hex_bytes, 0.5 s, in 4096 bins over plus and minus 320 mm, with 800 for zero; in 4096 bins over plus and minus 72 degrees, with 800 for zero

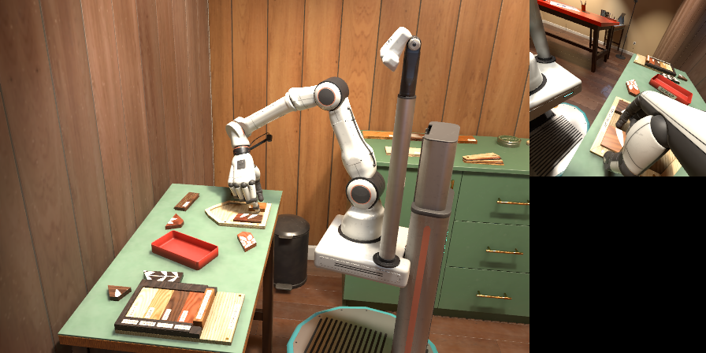R -15 840 1687, 31 95 4, -14 8 -99, 36, tips 22 27 176, 21 107 178, 9 61 105, -14 57 94, -30 55 85. Base. Camera 874, 0 40 92, 100 -1 0

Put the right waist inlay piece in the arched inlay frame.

80180A802800800800BD1800800800800800800800800800800800800800800800800800800
